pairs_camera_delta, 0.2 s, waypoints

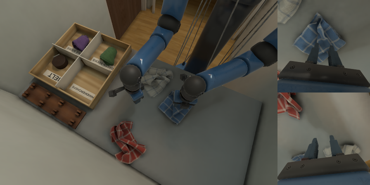R -18 25 687, 5 38 92, -50 -79 35, 37. L 208 61 703, 4 37 93, 99 11 -8, 31. Base. Camera 731, -4 -37 -93

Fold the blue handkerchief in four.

R: position x=+0 y=+0 z=+0 rotation rx=-0.1 ry=+0.0 rz=-0.1 | L: position x=+1 y=+4 z=+7 rotation rx=+0.1 ry=+0.2 rz=-0.1 | base forward=+0 left=+0 turn_left=+0.0
